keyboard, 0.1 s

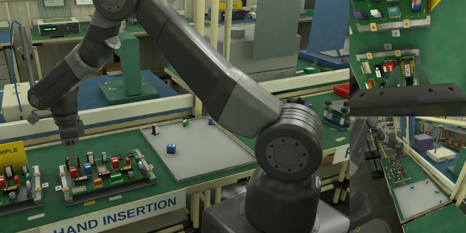R -314 527 856, 0 100 0, -39 0 92, 39. Camera 588, 0 42 91, 100 1 0

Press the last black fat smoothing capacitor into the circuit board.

> r4 z6
